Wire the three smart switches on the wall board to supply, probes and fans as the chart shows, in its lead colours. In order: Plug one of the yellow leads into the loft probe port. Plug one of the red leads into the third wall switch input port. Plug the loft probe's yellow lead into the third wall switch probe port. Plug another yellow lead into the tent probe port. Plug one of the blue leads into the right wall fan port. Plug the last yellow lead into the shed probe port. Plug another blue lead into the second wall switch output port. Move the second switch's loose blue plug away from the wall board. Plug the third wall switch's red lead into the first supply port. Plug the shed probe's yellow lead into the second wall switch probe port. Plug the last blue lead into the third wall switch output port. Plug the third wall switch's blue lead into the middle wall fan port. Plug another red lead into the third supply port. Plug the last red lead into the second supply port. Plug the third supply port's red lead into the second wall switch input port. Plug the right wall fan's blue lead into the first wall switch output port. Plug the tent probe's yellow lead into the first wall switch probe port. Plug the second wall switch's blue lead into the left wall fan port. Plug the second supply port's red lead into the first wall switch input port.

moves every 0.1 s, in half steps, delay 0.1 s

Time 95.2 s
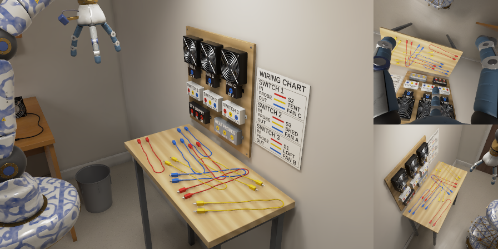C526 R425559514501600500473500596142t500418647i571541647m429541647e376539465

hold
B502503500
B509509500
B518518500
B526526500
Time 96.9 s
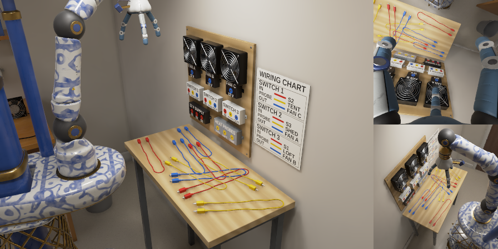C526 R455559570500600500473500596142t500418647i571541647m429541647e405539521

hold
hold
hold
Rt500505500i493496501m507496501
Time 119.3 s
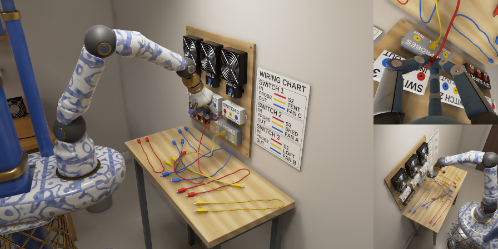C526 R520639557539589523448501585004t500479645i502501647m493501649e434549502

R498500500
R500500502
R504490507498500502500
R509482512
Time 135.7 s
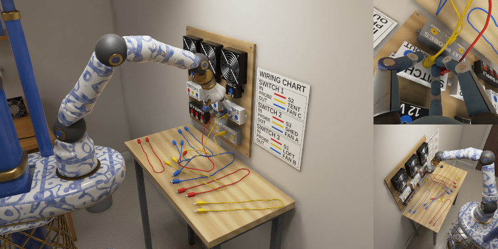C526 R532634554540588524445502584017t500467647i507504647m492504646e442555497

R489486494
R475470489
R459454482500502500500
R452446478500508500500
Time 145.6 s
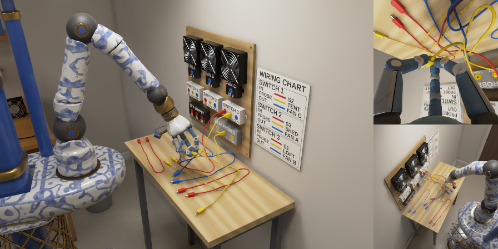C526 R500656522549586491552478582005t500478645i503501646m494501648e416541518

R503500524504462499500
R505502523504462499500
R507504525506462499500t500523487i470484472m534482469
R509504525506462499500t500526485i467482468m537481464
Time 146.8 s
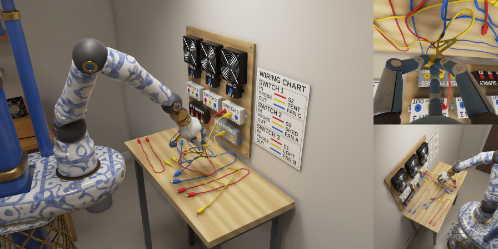C526 R509659537537584539471470591005t500479645i503501645m494501648e433557475

R534510515504462501500e549580432
R540512522504466501500e555582453
R547516527502478502500t500522489e556564486
R552516530502490500500
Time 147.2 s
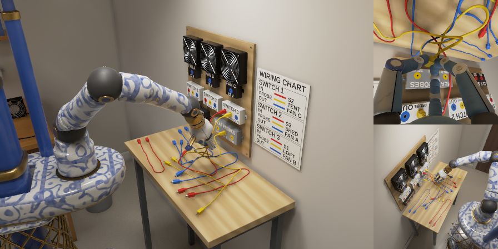C526 R517661541525584548451468581005t500478645i503501646m494501648e445573465

R546512525
R534510517t500525486i468483470m536482466
R519506510t500522489i472484475m533483471
hold
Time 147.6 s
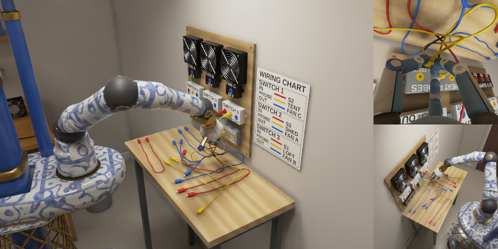C526 R525664546525583549450467580005t500478645i503501646m494501648e451578468

hold
hold
R507490505500502500500
R514480509
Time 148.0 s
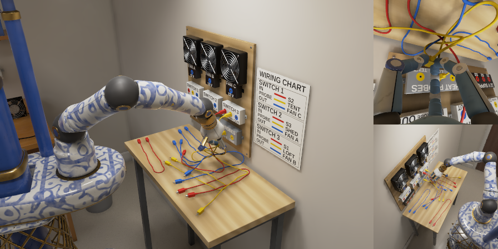C526 R525663546525583549451467581005t500478645i503501646m494501648e451578469

R517480511498502500500
R519484510
R514490509500502500500
R511494506
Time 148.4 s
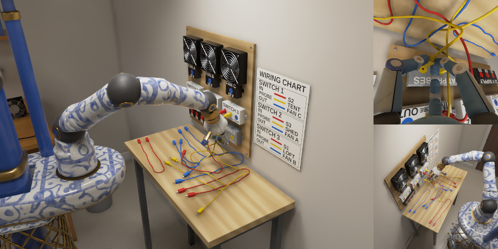C526 R529659548526584548452468581005t500478645i503501646m494501648e453577472

R509498504
R509500504
R507500505
R507500505
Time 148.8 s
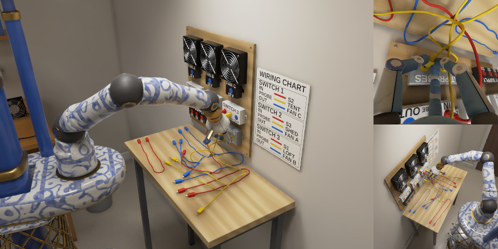C526 R531659549526584548452468582005t500478645i503501646m494501648e454578473

R509500504
R509500504
R510500506t500524488i470484473m534483469
R510500508t500527485i467482468m537481464
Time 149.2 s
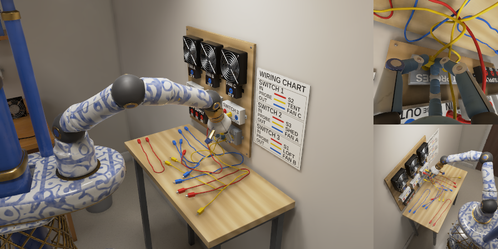C526 R532659550526584548452468582005t500478645i503501646m494501648e455579474

R512500508t500529483i464481463m539479459
R512500508t500531481i463480460m540479456
R513500512
R515500511
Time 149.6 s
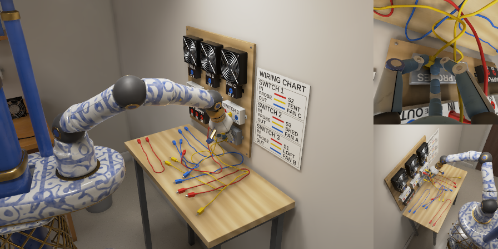C526 R533659550526584549452467581004t500479645i504501646m495501647e456580474

R515500511
Rt500530482
R508500507
R503500505
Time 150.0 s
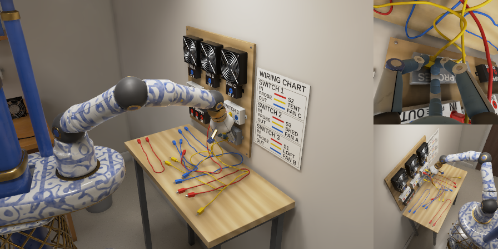C526 R534659551525583549452467581004t500479645i504501646m495502647e457580474

R498500502
R494500501
R494500501
hold
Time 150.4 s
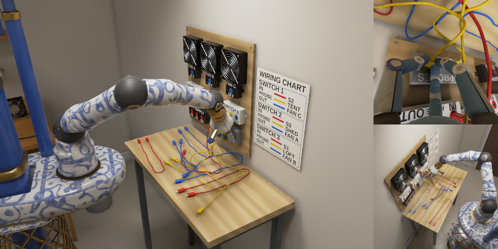C526 R534659551525583549452467581004t500479645i503501646m494501648e456580474

hold
Rt500495499i494497496m506497497
Rt500482499i504503501m501500500
Rt500484498m501500500
Rt500483499m503499499
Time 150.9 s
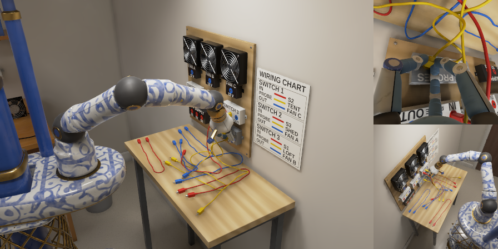C526 R534659551525583550452466581013t500470644i505502646m493502649e456580474

Rt500499501m505498497
Rt500506502m506496496
Rt500509501m508495495
Rm508494495
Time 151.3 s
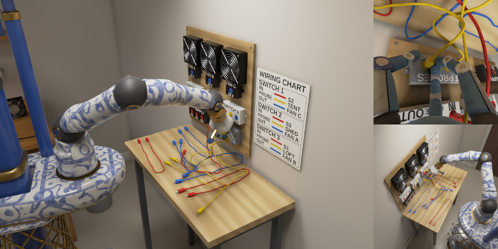C526 R534659551525583549452467581017t500465645i508504647m494502648e456580474

Rt500503500m508494495
Rm507493495
Rm507493495
Rm506492495
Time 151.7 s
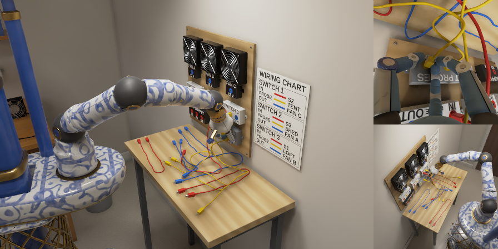C526 R534659551525583549452466581014t500470645i509504647m495502647e456580474

R496496499
R488486492m506492496
R480472482m505493496
R469456470496504499500m504495497
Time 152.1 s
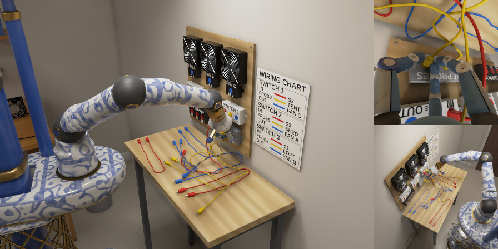C526 R531656549526583549452467581013t500470645i509504647m497497646e454578472

R461448463496508499500m501501499
R462456467498520498500t500498501m497507502
R470470476496532499500t500497501m496508502
R475480481494536499500m496507502
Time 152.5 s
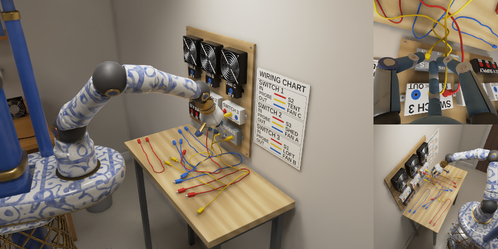C526 R524647542534584542464470588014t500468646i508505647m496499646e441564473

R476486485496538499500t500498501
R476490485496538499500
R474492485494536501500
R474494485494536501500
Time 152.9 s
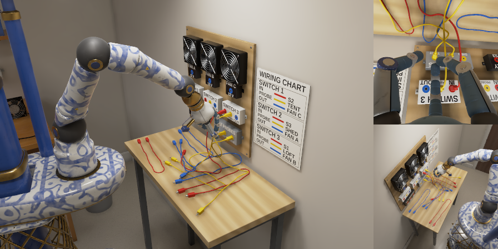C526 R519645538544585528491473596018t500466647i508505647m493503647e430550486

R474498485494538501500
R472500486494538501500
R472502486492536502500
R474504485494536501500
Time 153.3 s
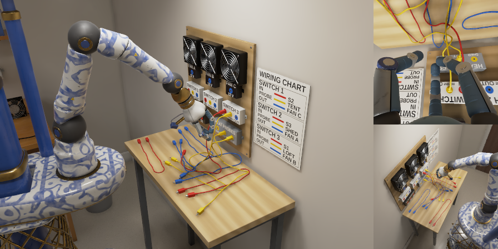C526 R513645534550586511518477596018t500466647i508505647m493503647e421543501

R475506487494538501500
R475508487495538503500
R477510487495538503500
R477512487495538503500
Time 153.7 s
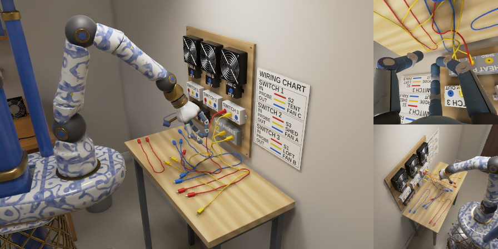C526 R508647531549587495544480587018t500466647i508505647m493503647e418542510

R475512489495540503500
R476512491495540505500
R477514491495538505500
R477516489497536503500e521508504
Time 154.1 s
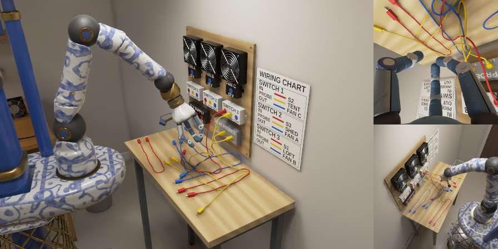C526 R502649528543588478569485571018t500466647i508505647m493503647e420542513

R477516489497536505500
R477516489497538505500
R480516492497538505500
R479516490497538505500
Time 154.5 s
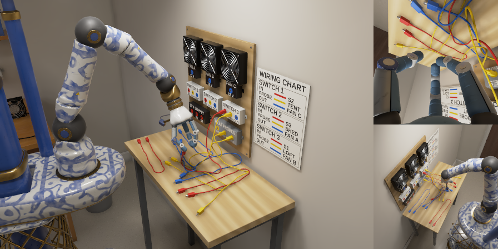C526 R497653525532588465586488549018t500466647i508505647m493503647e425544514

R479518488497538507500
R479518490499536506500
R479518490499536504500
R479518490499538504500
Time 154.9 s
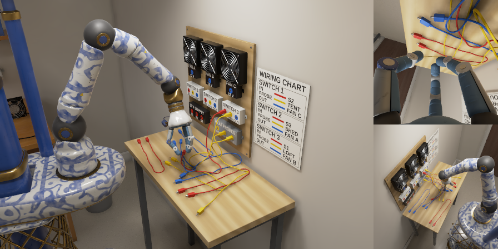C526 R492657522518589457597492523018t500466647i508505647m493503647e431547516

R482518492499538506500
R481518490499536506500
R481520490499536506500
R482522492501538506500
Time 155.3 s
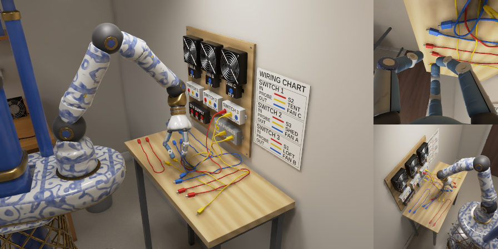C526 R487661520501589454600496495018t500466647i508505647m493503647e437550517

R484522491501538504500
R484522491501536504500
R484522491501536506500
R486526491503538505500
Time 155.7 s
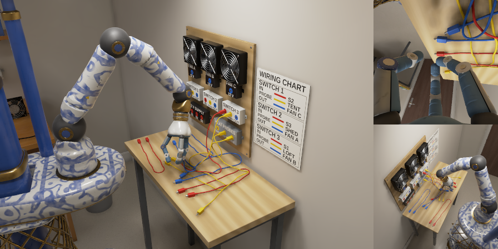C526 R483666518485589457594500467018t500466647i508505647m493503647e442554517

R493530495503536503500
R511536506503532503500
R532538517503524503500e553546497
R547532527500512502500e548546504
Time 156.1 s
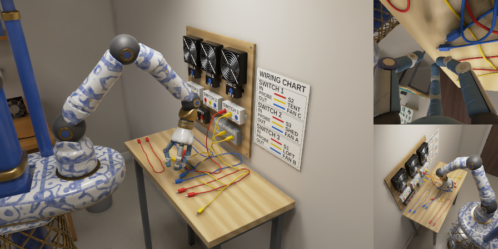C526 R485674520472589464584504445018t500466647i508505647m493503647e451561516

R551522528500504500500
R544514525
R535510519
R519504510
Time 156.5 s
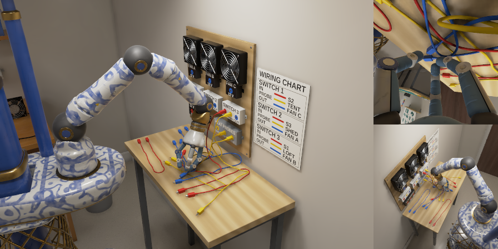C526 R495678525471589465582504443018t500466647i508505647m493503647e458570519

hold
hold
R500500500
hold
R493498495
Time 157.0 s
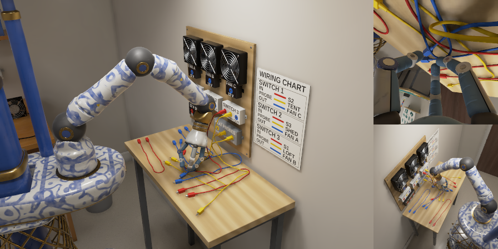C526 R496678526472589465583504444018t500466647i508505647m493503647e458570519

R478494484502504498500
R471500480502506498500
R471514480502506498500
R481524486500506498500
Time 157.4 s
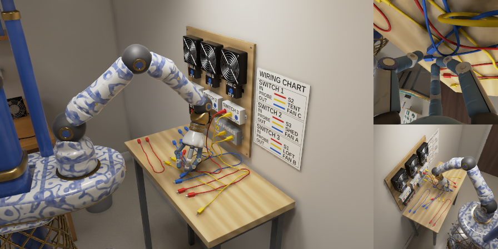C526 R491678522472590466581503441018t500466647i508505647m493503647e456566517

R490528492
R498526498
R500518500
R500508500
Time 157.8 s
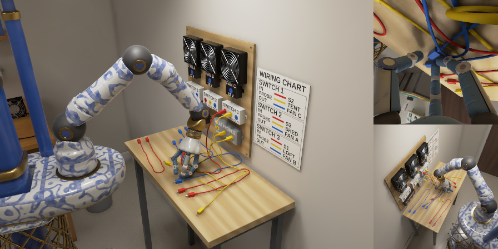C526 R489684521472590466580502440018t500466647i508504647m493503647e458569517

R500504500
R502502498i499499500
R503500495i499499500
R503498495
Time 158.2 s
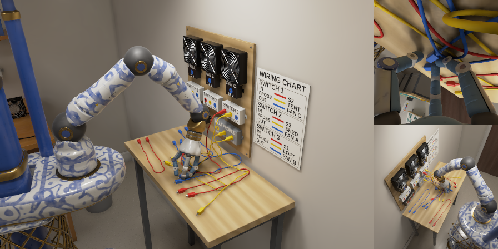C526 R490685521472590467580502440017t500466647i507503646m493503647e458569517

R504498501i499501500
R506498509i500501500
R507498515
R510500516
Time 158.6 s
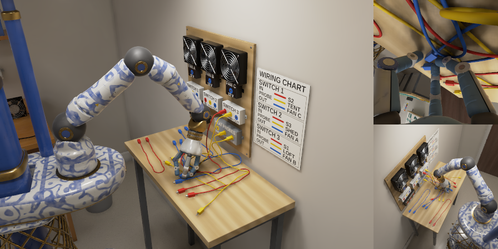C526 R491684522472590466580502440017t500466647i507504647m493503647e458569518

R511500514
R510502510
R507504505
R502504502
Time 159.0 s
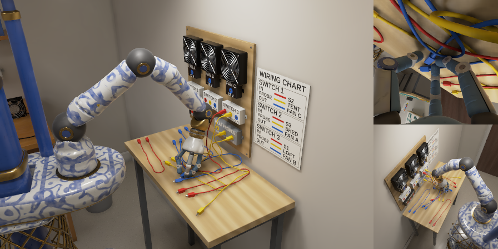C526 R493685524472590466580502440017t500466647i507504646m493503647e459571519

R502502502
Ri502501501
Ri503502502
Ri504502502
